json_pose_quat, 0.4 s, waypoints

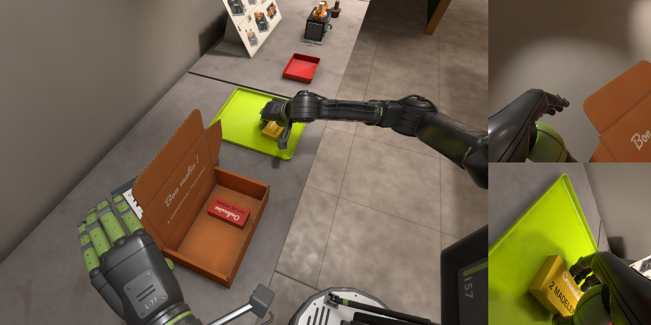R 533 -458 23, -7 -50 -86, 99 -13 -1, 54, tips 16 13 124, 21 82 125, 4 82 125, -13 77 121, -27 90 109. L 582 96 275, 72 -38 -58, -51 27 -82, 96, tips 15 12 123, 21 -106 124, 4 -106 125, -13 -107 122, -28 -104 102. Base. Camera 367 166 645, 26 -55 -79, -91 -41 -2
{"right": {"position": [0.533, -0.458, 0.023], "rotation": [0.170, 0.725, 0.637, -0.200], "gripper": 0.054, "thumb": [0.016, 0.013, 0.124], "index": [0.021, 0.082, 0.125], "middle": [0.004, 0.082, 0.125], "ring": [-0.013, 0.077, 0.121], "little": [-0.027, 0.090, 0.109]}, "left": {"position": [0.582, 0.096, 0.275], "rotation": [0.236, -0.459, 0.760, -0.396], "gripper": 0.096, "thumb": [0.015, 0.012, 0.123], "index": [0.021, -0.106, 0.124], "middle": [0.004, -0.106, 0.125], "ring": [-0.013, -0.107, 0.122], "little": [-0.028, -0.104, 0.102]}, "base": [0.000, 0.000, 0.000]}

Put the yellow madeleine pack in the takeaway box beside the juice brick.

{"right": {"position": [0.536, -0.443, 0.075], "rotation": [0.178, 0.700, 0.665, -0.192], "gripper": 0.038, "thumb": [0.016, 0.028, 0.123], "index": [0.020, 0.073, 0.124], "middle": [0.004, 0.075, 0.124], "ring": [-0.013, 0.076, 0.121], "little": [-0.027, 0.087, 0.110]}, "left": {"rotation": [0.236, -0.459, 0.759, -0.396]}}
